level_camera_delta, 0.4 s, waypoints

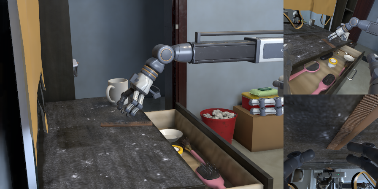R -78 387 1249, -60 77 -23, 36 0 -93, 52, tips 0 -35 133, 12 34 133, -12 34 133. L 305 247 906, -78 7 63, 61 -18 77, 126, tips 0 75 145, 12 -74 147, -12 -74 147. Camera 552, -1 25 97, 100 3 0

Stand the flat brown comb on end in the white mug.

R501505500500500501501t500500500i500501500m500501500 L500500500
